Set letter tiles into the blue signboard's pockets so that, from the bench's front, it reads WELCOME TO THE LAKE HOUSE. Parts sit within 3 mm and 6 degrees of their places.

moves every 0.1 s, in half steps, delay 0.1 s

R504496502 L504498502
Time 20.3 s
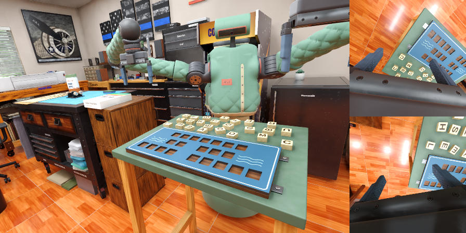C518 R458523449500600500598500478110e406490562 L574513344500600500402500522110e679476415

B496496500
B487487500
L499494508 B477477500
R495496511 B470470500
R495496511 B470470500
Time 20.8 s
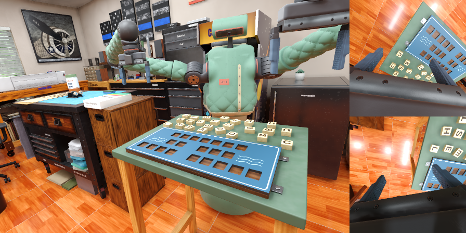C518 R452523459500600500598500478110e399491573 L568513354500600500402500522110e672476425

B476476500
B487487500
hold
hold
hold
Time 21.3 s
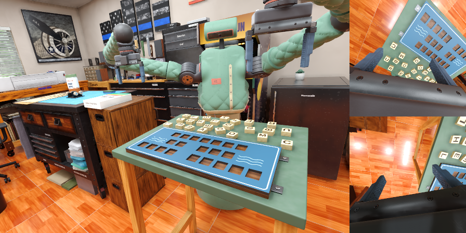C518 R448523465500600501598500478110e395489578 L564515360500600501402500521110e668477432

hold
hold
hold
hold
hold
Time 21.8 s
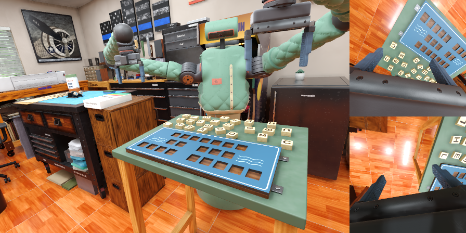C518 R446523467500600500598500478110e394490580 L563513362500600500402500522110e667476433

hold
L499504513500502500460
L491510525500504500460
L482526540500506500460
L476542555500508500460
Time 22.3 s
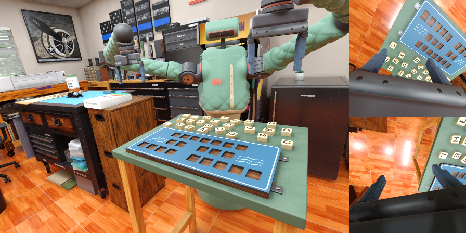C518 R447523467500600500598500478110e394490580 L561517366500600500403500524071e668478432

L468560573500512500475e498524490
L463568584499512502500e496524489
L460570590499514502500e490530487
L457572592500514500500e482532486
L455572592502514501500e476530485
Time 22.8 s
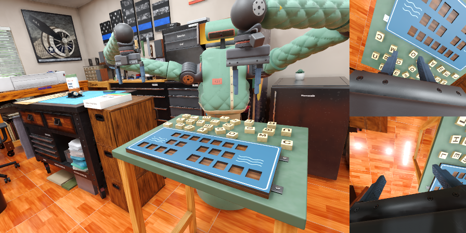C518 R447523467500600500598500478110e394490579 L550535388500600499406501535046e670483431

L458570591502514501500e472528485
L460572590502514501500e470532484
L460572590500514500500e463534484
L458570591500514500500e459532484
L458568589502514501500e454532484
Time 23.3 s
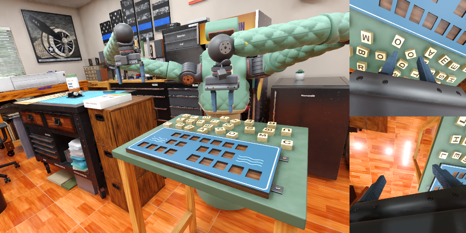C518 R447523466500600500598500478110e395490579 L538555411501600499412501547046e663489428

L463560578501514503500
L471550566499512502500
L482536547
L490520528502504501500
L496506514
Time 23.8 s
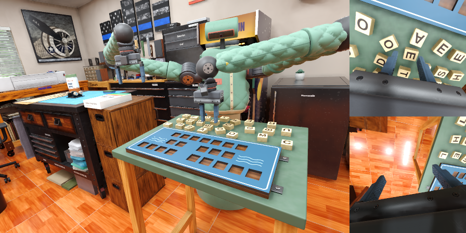C518 R447523466500600500598500478110e395490579 L531568426500600500416500554046e657494425

L499500506
hold
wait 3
L504496502
L504494502
hold
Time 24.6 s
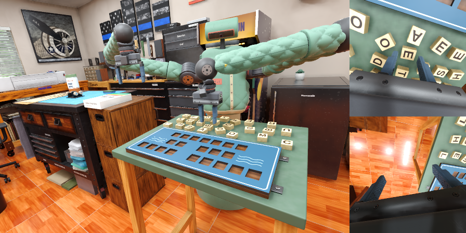C518 R447523466500600500598500478110e395490579 L531568427500600500416500555046e656494425

hold
hold
L501506503
L498516504498500499500
L499522502
L501520503
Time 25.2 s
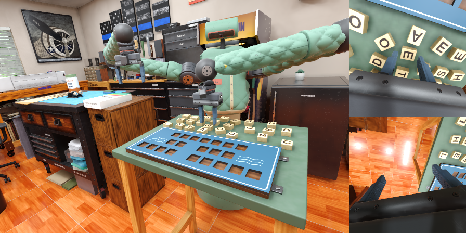C518 R447523466500600500598500478110e395490579 L530570427500600500416500555046e655496425

L504516502e488508497
L504508502500500500478e490506498
L502502501
hold
hold
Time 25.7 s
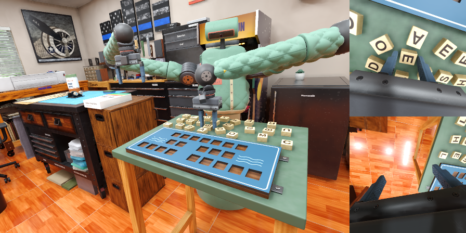C518 R447523467500600500598500478110e395490579 L530574427500600500416500555035e655496425

hold
hold
R504496502500500500460 L502494501
R504496502500500500460 L502482501
R504498502500500500460 L502468501
R513502499500502500460 L504458495500504500500
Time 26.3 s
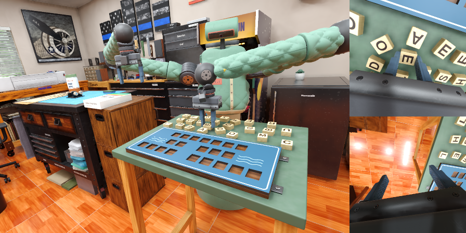C518 R447523466500600500598500478075e395490579 L530571427500600500416500555035e655495425

R526508496500504500471 L504456486500512500500
R549518489499506502500 L504464471500524500500
R572528481499508502500e512466453 L506476457500534500500e495506498
R594540476500512500500e519454436 L506488442500544500500e495514496
R606546473500514500500e526450422 L506494433500550500500e492524492
